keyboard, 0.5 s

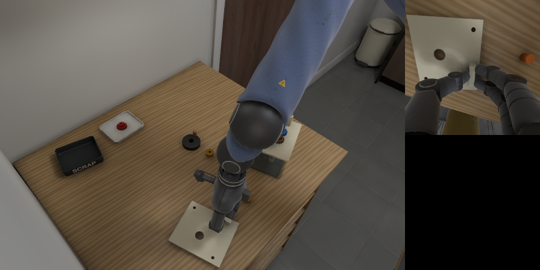R 77 724 368, -1 100 0, 46 0 89, 6, tips 0 -16 176, 15 13 178, -15 13 178. Base. Camera 754, 2 74 67, 100 -3 0

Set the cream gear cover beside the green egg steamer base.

> z7 thumb 0 -24 10 index 0 20 7 middle 0 20 7
